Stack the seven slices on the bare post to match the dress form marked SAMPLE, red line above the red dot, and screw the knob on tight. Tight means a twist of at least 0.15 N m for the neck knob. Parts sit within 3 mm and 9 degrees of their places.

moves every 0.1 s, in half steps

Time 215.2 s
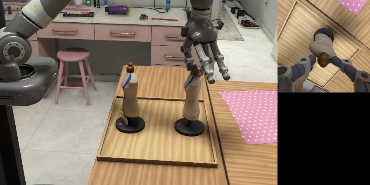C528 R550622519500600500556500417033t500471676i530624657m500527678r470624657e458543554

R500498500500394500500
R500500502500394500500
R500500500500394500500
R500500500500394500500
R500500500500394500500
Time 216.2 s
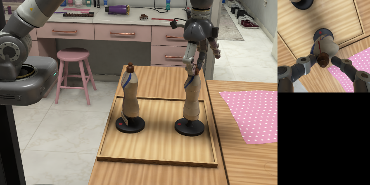C528 R550622520500600500547500588033t500471676i530624657m500527678r470624657e455537540

R500498500500400500500
R500498500500398500500t500505500m500496500
R500500500500400500500
R498500498500416500500m500496500
R498500500500456500500t500505500m500496500
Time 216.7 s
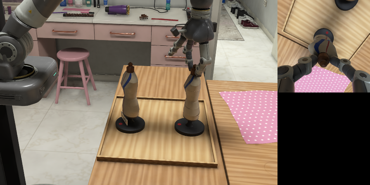C528 R550622519500600500456500590025t500475676i530624657m500524678r470624657e454536533

Rt500499500m500496500
Rt500502499m500497499
Rt500513495i500498502m500482493r500496504
R500500500500516500500t500524490i500494505m500469485r500493506
R502500500500556500500t500527488i500491508m500463481r500493506e504504518
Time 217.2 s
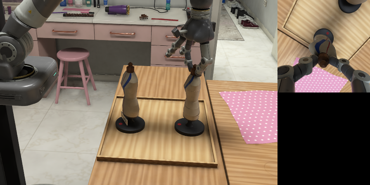C528 R550622519500600500456500590021t500476675i530622659m500521677r470621660e453536533

R502500502500590500500i500492507r500492506
R502498502500602500500i500492506r500492506
R500500500500602500500t500525489i500493505r500492506
R500500500500602500500i500495503r500492505
R502500500500602500500i500499501m500464482r500492505
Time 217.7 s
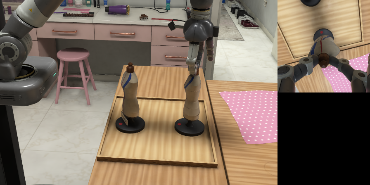C528 R550622520500600500548500588020t500477675i530607671m500520677r470609669e455537539

R502500500500602500500e508510528
R502500498498602500500r500494503
R502500498498604502500
R500500498500606502500r500495502
R500500498500606500500r500495502
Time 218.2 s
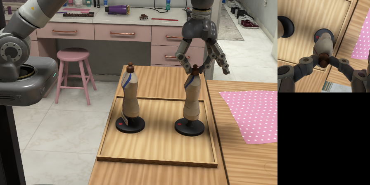C528 R550622520499600500600501506020t500477675i530607671m500520677r470600674e456540546

R500500498500606500500t500524490r500495502
R500500498500606500500e510514534
R500500496500606500500
R498500498498608502500
R498500496500608502500
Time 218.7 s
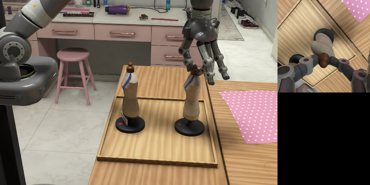C528 R550622519500600500564500423020t500477675i530607671m500520677r470595676e459544555

R500500498500606500500m500465483
R498500498500606500500
R498500500500606500500e514530536
R498500500500608500500
R498500500500608500500
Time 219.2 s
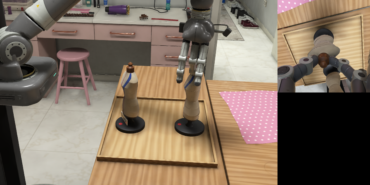C528 R550622519500600500455500411020t500477675i530607671m500520677r470595676e462551564

R496500500500606502500
R498500500500606502500
R500500500500606500500
R498500502500606500500m500466484e518546528
R498500502500606500500
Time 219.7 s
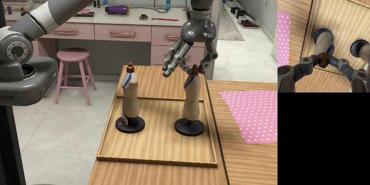C528 R550622519500600500400500494019t500477675i530607671m500520677r470595676e467562571

R500500502500606500500
R500500502500606500500
R500500502500608500500
R500500502500606500500
R500500500500606500500t500523491m500467484e524558504
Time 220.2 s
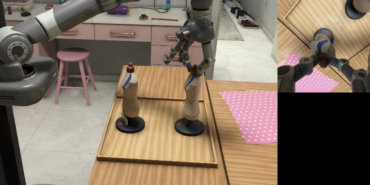C528 R550622520500600500445500583020t500477675i530607671m500520677r470595676e472575576

R502500500500602500500
R502500500500564500500
R500500500
R500500500500502500500
hold
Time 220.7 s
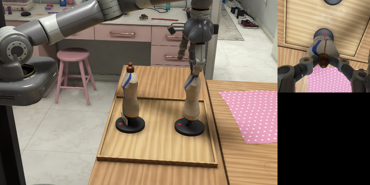C528 R550622520500600500492500600020t500477675i530607671m500520677r470595676e475583576

Rt500522491m500468485
Rt500518493i500501499m500474489
Rt500507498m500490497
Rt500499500i500501500m500501500
Rt500498500m500502500
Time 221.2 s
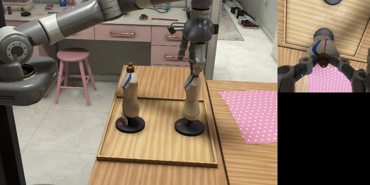C528 R550622520500600500492500600023t500475676i530605672m500522678r470595676e475583576

R500500500500494500500t500497500m500502500
R500500500500456502500t500497500m500503500
R500500500500414500500i500499501
R498498498500396500500i500501500
R498498498500394500500t500499500i500508495m500502500r500513493
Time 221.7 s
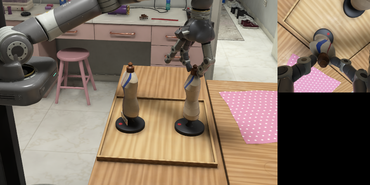C528 R550622520499600500433499574030t500472676i530607671m500525678r470596676e472575575

R500498500500394500500t500498500i500508494r500517491
R500500500500394500500i500514489r500517490
R498498498500394500500i500511491m500501500r500515489e482456484
R500498498500394498500i500509493r500513490
R500498500500392498500
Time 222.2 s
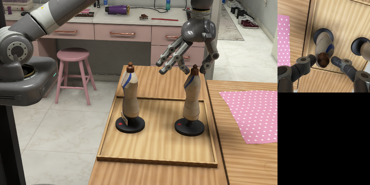C528 R550622519500600500402500479033t500470676i530618663m500527678r470621660e466561571

R500498500500392500500i500505496r500505496
R500500498500394500500i500505495
R500500498500394500500i500504496r500501499
R500498500502394500500i500504496e486470474
R500498500502394500500i500503497
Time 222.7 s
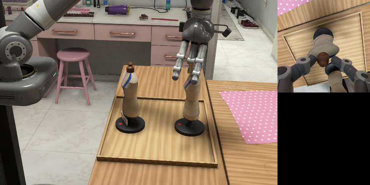C528 R550622519499600500470500405033t500470676i530621661m500527678r470624657e462550563

R500500500500394500500
R500500500500394498500
R500498500502394498500i500503497
R502498500500394500500i500503497
R502500500500394500500i500503497e492488474
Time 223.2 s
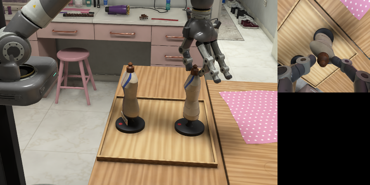C528 R550622519500600500568500426033t500470676i530618663m500527678r470624657e458543553

R500500502500394500500i500503497
R500498500500394500500i500503497
R500498500500394500500
R500500500502394500500i500505496
R500500502502394500500i500506495
